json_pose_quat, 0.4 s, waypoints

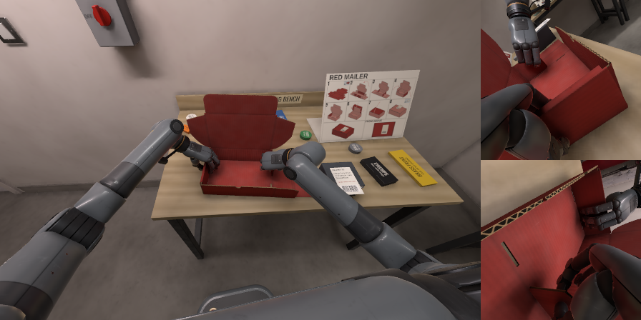R 554 -214 39, 53 -22 -82, 25 96 -9, 0, tips 17 30 106, 24 48 107, 6 45 63, -14 43 57. L 587 46 28, 0 -6 -100, 17 98 -5, 8, tips 16 -43 121, 25 -61 124, 6 -73 123, -14 -66 120. Base. Head -10 50. Camera 125 -13 618, 63 -11 -76, -17 -98 0
{"right": {"position": [0.554, -0.214, 0.039], "rotation": [0.289, 0.109, 0.947, -0.082], "gripper": 0.000, "thumb": [0.017, 0.030, 0.106], "index": [0.024, 0.048, 0.107], "middle": [0.006, 0.045, 0.063], "ring": [-0.014, 0.043, 0.057]}, "left": {"position": [0.587, 0.046, 0.028], "rotation": [0.001, 0.085, 0.996, -0.028], "gripper": 0.008, "thumb": [0.016, -0.043, 0.121], "index": [0.025, -0.061, 0.124], "middle": [0.006, -0.073, 0.123], "ring": [-0.014, -0.066, 0.120]}, "base": [0.000, 0.000, 0.000], "head": [-0.175, 0.871]}

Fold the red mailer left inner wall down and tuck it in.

{"right": {"position": [0.558, -0.187, 0.041], "rotation": [0.289, 0.109, 0.947, -0.083], "gripper": 0.028, "thumb": [0.018, 0.010, 0.108], "index": [0.026, 0.071, 0.108], "middle": [0.006, 0.045, 0.069], "ring": [-0.014, 0.041, 0.064]}, "left": {"position": [0.586, 0.045, 0.022], "rotation": [0.000, 0.087, 0.996, -0.027], "gripper": 0.000, "thumb": [0.020, -0.071, 0.107], "index": [0.023, -0.035, 0.113], "middle": [0.006, -0.072, 0.122], "ring": [-0.014, -0.062, 0.119]}, "base": [0.000, 0.000, 0.001], "head": [-0.173, 0.871]}
